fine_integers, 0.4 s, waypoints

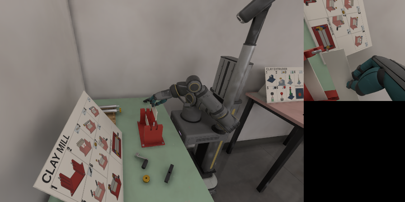R 375 160 179, 29 -45 -84, 96 9 28, 0, tips 13 35 103, 17 44 105, 3 44 105. Base. Camera 522 751 536, -20 -85 -48, -98 20 5
37452,16011,17916,18047,18483,-1719,0,1268,3513,10334,1740,4353,10460,329,4400,10515,0,0,0

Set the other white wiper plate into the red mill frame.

37365,16092,16093,18172,18341,-1875,12,2058,7581,7197,1575,1587,8503,495,2732,9412,11,3,1
